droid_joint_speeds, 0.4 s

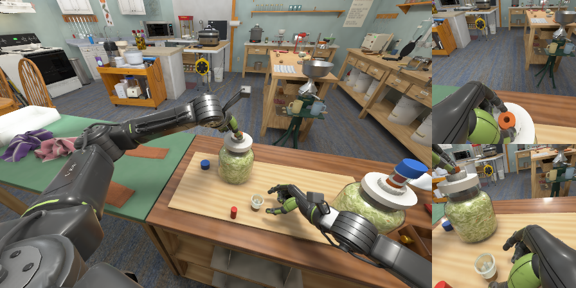R joints 54 47 -75 120 -144 41 -87, 441 -13 81, -6 71 -70, 100 9 0, 38, tips 15 10 124, 15 83 126, 6 44 74, -10 40 66, -21 39 59. L joints 79 47 -67 112 46 -81 107, 567 156 231, 33 -46 -83, -82 -57 -1, 15, tips 16 -26 124, 15 -67 125, 6 -45 62, -10 -43 56, -22 -41 51. Torso joints 440. Base. Camera 99 35 560, 71 32 -63, 41 -91 0

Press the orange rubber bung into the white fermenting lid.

[-0.01, 0.01, 0.01, 0.02, -0.02, 0.01, 0.01, 0.60, 0.000, 0.000, 0.000, 0.000, 0.000, 0.000, 0.000, 0.000, 0.000, 0.000, 0.000, 0.000, 0.000, 0.000, 0.000, 0.04, 0.00, 0.03, 0.02, 0.04, -0.05, -0.01, 0.99, -0.003, -0.003, 0.000, 0.000, 0.000, 0.000, 0.000, 0.000, 0.000, 0.000, 0.000, 0.000, 0.000, 0.000, 0.000, 0.000, 0.000, 0.000, 0.000]
